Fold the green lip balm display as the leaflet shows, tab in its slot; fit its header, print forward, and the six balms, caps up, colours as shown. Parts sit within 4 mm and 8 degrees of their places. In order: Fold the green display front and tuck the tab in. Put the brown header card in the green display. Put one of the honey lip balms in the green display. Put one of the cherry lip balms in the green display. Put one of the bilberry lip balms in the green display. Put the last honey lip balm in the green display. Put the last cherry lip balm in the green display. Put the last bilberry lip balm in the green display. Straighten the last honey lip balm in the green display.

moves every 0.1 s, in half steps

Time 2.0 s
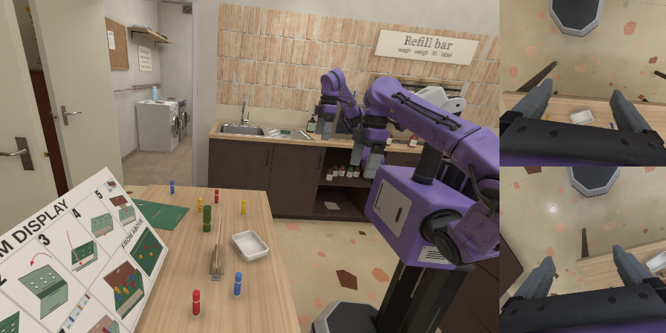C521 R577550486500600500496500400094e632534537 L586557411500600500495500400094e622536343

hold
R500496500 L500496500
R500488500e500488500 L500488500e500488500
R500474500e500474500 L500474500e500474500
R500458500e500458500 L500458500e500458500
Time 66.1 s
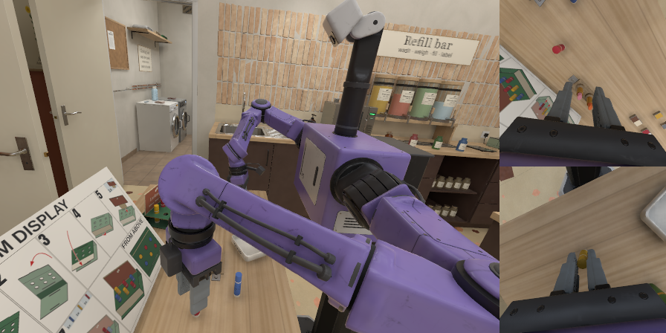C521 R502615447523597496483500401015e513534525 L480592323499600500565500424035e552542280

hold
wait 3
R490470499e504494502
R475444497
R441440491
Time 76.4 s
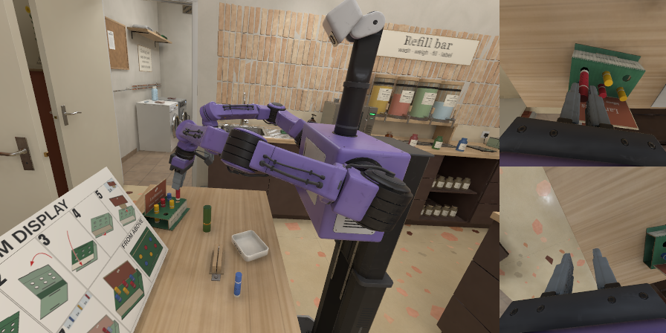C521 R459592497500600500484500401034e532537539 L437602448476597504483500401015e497539377

hold
hold
L496506500
L494514501
L494522501
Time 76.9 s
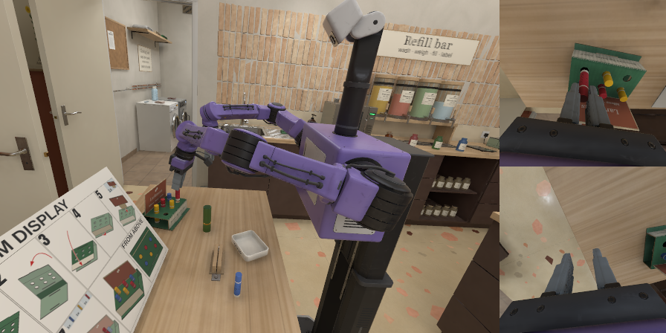C521 R459592497500600500484500401034e532537539 L436603448476597504483500401015e497540377

L496528498
L498538498
L500548498
L500550500
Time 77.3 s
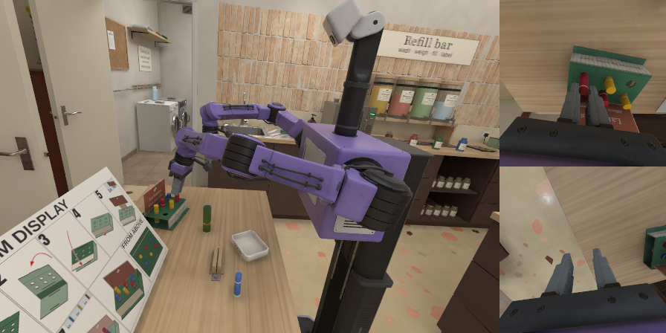C521 R459592497500600500484500401034e532537539 L436609447476597504483500401015e497543378

L500544500
L500528500
hold
hold
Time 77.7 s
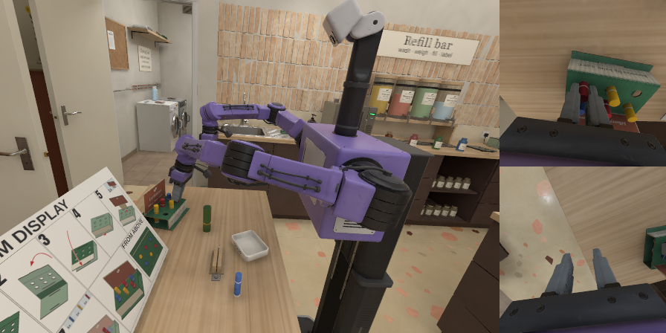C521 R459592497500600500484500401034e532537539 L436615448476597504483500401015e497546378

hold
hold
L500502500500500500513
hold
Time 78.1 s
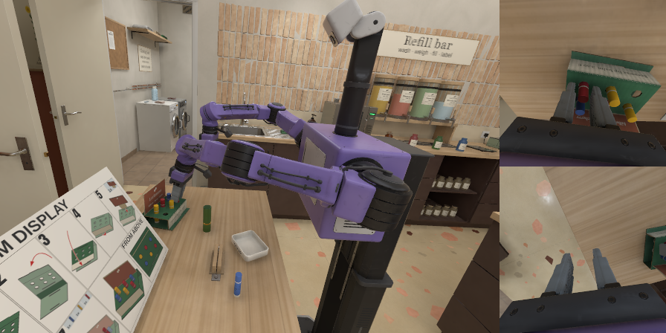C521 R459592497500600500484500401034e532537539 L436615448475597504483500401028e497546378

hold
hold
L502476500
L502438500
L503408494
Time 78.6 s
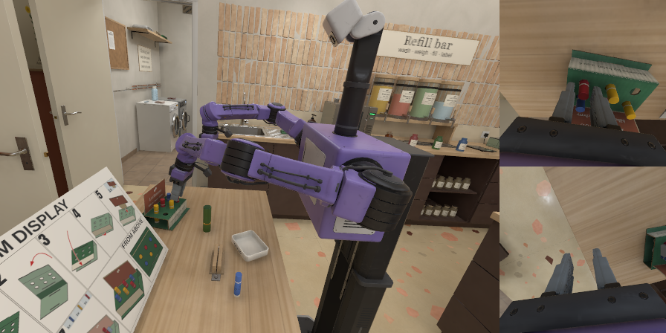C521 R459592497500600500484500401034e532537539 L436611448475597504483500401028e497544378

L510400485500498498500
L522416467500498496500
L538442447499496494500
L554472423499494492503
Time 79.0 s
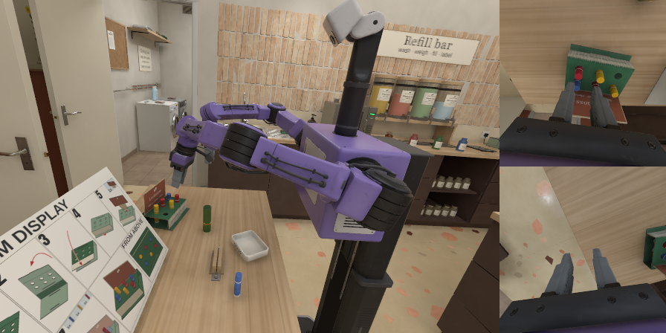C521 R459592497500600500484500401034e532537539 L439597443476597504484500401028e496534370

L565496404499492492500
L574510393499490490500
L580516388499490490500
L581518386499490490500e510488376
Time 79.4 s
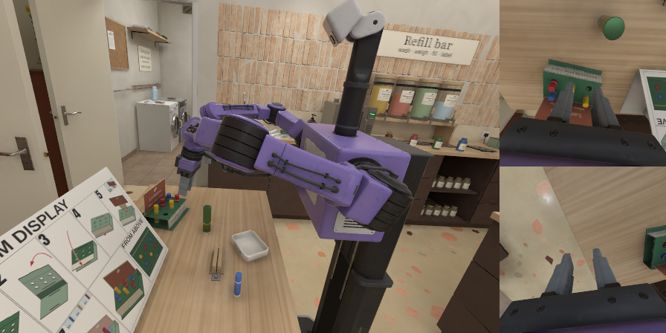C521 R459592497500600500484500401034e532537539 L450597427480598503489501401031e495528350

L581518386499490490500e518494377
L579518386499490488503
L579518386499490488500
L579518386499490488500
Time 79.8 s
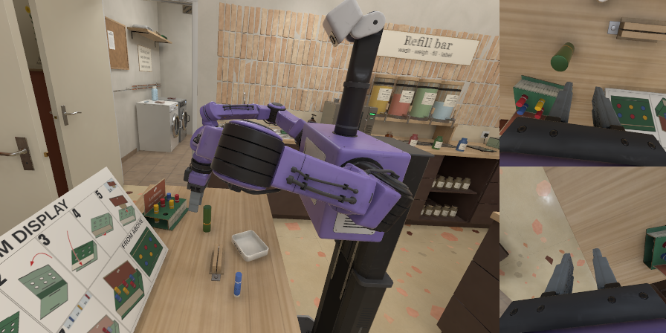C521 R459592497500600500484500401034e532537539 L463599407485599502495501400034e499527329

L582518388499490488500
L582518388499490490500
L582518388499490490500
L582520388499490490500
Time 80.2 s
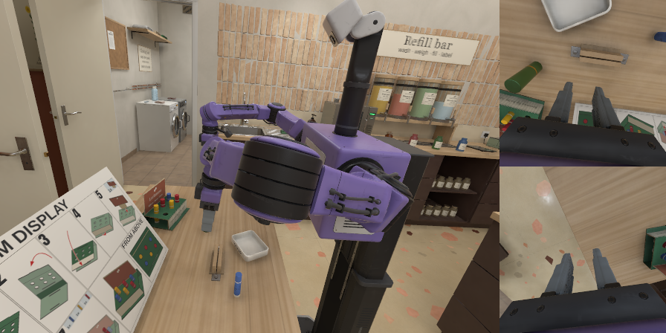C521 R459592497500600500484500401034e532537539 L477602389490599501500501400034e509527311

L580518388499490488500
L580518388499490488500
L580518388499490488500
L575518397499490490500
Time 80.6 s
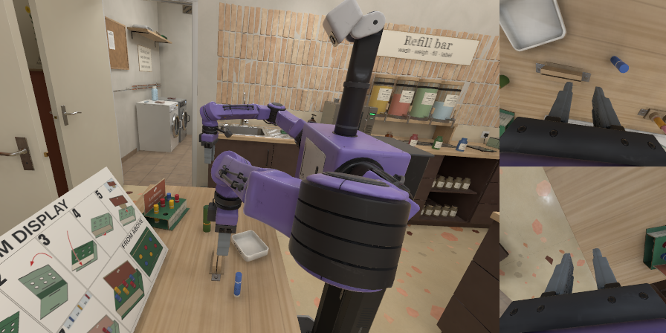C521 R459592497500600500484500401034e532537539 L490605369496600501506501400034e524531294

L566516412499492492500
L547510438
L528506467498498496500
hold
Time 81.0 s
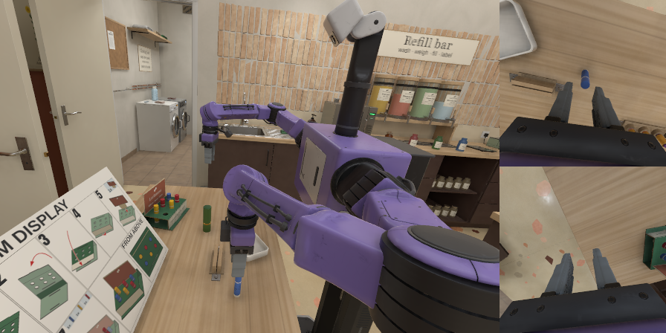C521 R459592497500600500484500401034e532537539 L499607357498600501510501400034e539537284

hold
hold
hold
L500500498
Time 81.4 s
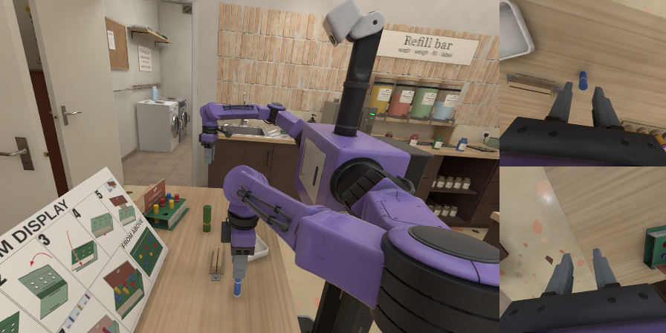C521 R459592497500600500484500401034e532537539 L499607357499600500510500400034e539537284

hold
L500510500
L502528500
L504542500
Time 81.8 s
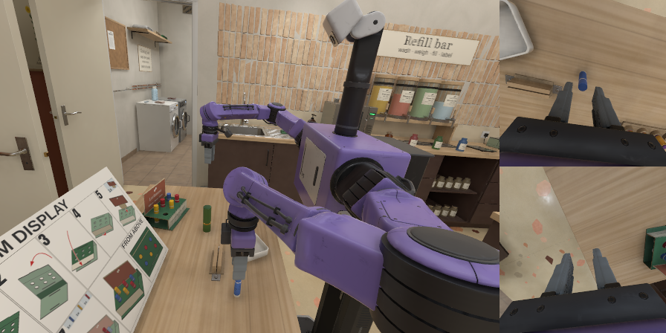C521 R459592497500600500484500401034e532537539 L499609357499600500510500400034e538537284

L504544500
L502534500500500500492e492516501
L500520500
L500510500
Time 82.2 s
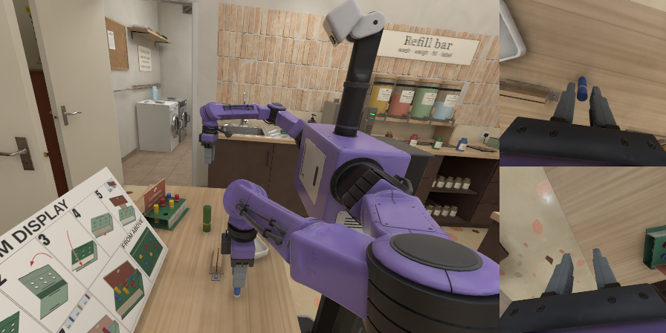C521 R459592497500600500484500401034e532537539 L500615357500600500510500400026e537540285

hold
hold
hold
L500500500500500500474
